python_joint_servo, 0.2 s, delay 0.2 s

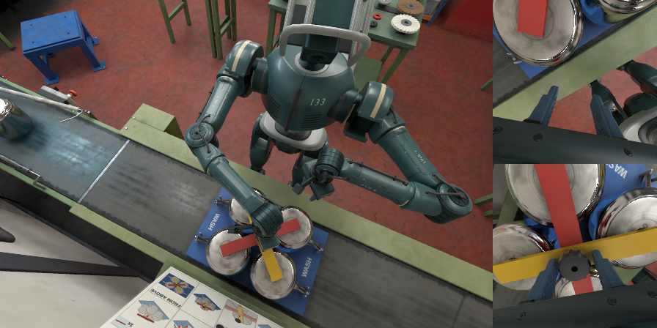R joints 89 -1 -82 65 -95 97 -68, 500 64 184, 0 0 -100, -72 -70 -1, 53. L joints 94 49 -84 137 98 -94 43, 299 150 196, 1 -1 -100, -70 -71 0, 50. Torso joints 500. Base. Camera 644 71 965, -40 -18 -90, -43 90 1
right.servo_j([1.550, -0.026, -1.426, 1.131, -1.653, 1.688, -1.193])
right.gripper.move(0.053)
left.servo_j([1.639, 0.853, -1.460, 2.385, 1.713, -1.643, 0.758])
left.gripper.move(0.050)
torso.move(0.500)
base.move(0.000, 0.000, 0.000)

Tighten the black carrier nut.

right.servo_j([1.566, -0.026, -1.447, 1.124, -1.624, 1.677, -2.174])
